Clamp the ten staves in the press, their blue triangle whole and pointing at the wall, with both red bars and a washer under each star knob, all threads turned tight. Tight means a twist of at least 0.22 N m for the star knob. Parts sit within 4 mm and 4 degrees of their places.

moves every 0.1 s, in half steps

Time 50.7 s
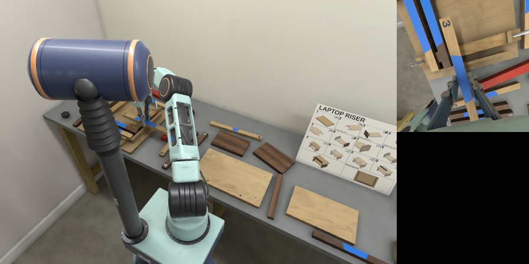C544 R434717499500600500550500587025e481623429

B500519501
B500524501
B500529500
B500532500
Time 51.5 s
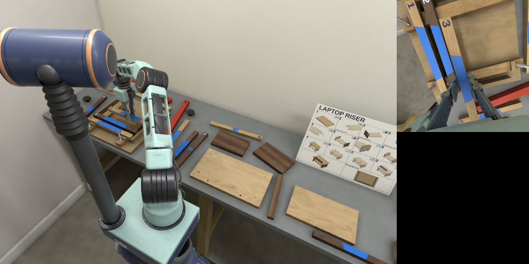C544 R413717510500600500550500587025e459622442

B500533501
B500532501
B500529500
B500524500
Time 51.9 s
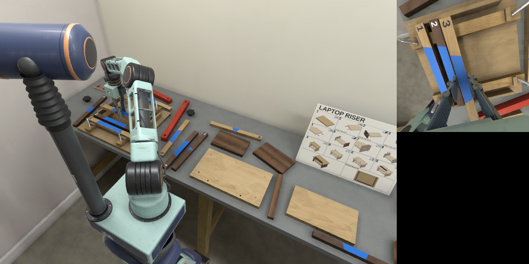C544 R398717518500600500550500587025e446622449

B500519500
B500514500
B500508500
hold
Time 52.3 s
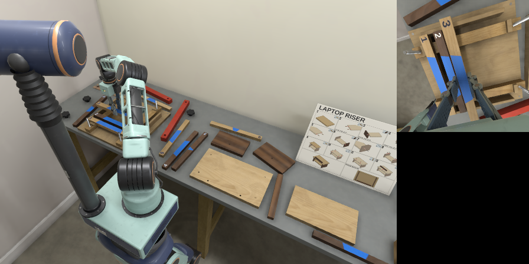C544 R393717521500600500550500587025e441623452

hold
hold
hold
R502502500
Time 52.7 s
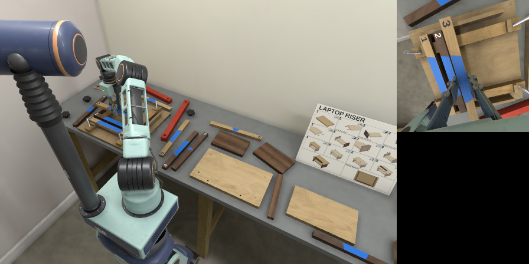C544 R393717521500600500550500587025e441622452

R510508503
R516518503
R514526503
R508526501
